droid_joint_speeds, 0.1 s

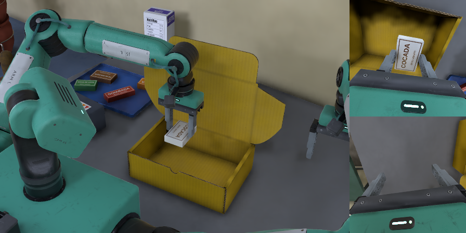R joints -3 122 20 100 125 -98 19, 453 -482 216, 0 0 -100, 0 100 0, 110. L joints 125 8 -98 94 -56 86 -97, 472 -77 145, 0 0 -100, -1 100 0, 56. Torso joints 571. Base. Camera -353 -522 838, 72 40 -57, 49 -87 0

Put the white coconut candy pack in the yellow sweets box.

[0.00, 0.03, 0.02, -0.03, 0.02, -0.02, -0.01, 0.00, -0.12, -0.59, -0.09, -0.46, -0.04, -0.16, 0.07, 0.53, -0.016, 0.000, 0.000, 0.00]
